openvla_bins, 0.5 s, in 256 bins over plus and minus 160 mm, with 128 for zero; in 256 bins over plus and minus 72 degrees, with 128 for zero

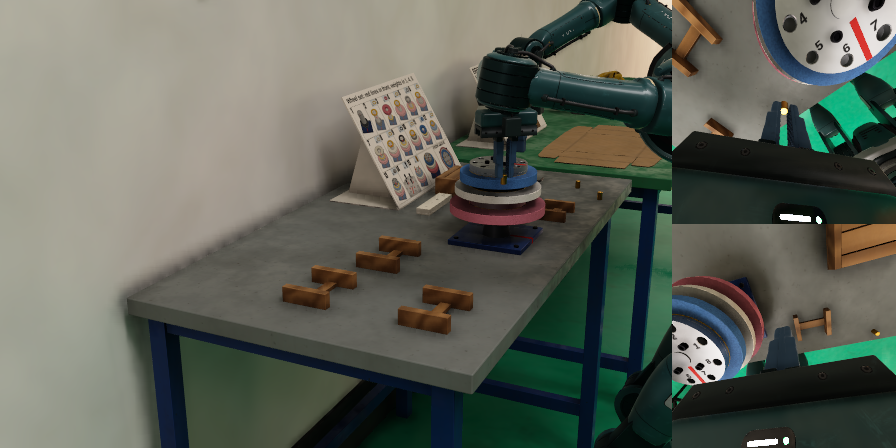R 413 -174 1929, 1 95 31, 49 -28 83, 0. L 330 -104 1689, 2 95 30, 99 -6 12, 10. Base. Camera 620, -3 -95 -31

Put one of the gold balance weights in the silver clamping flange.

128 128 128 128 128 128 0 129 95 166 128 133 130 0 128 128 128
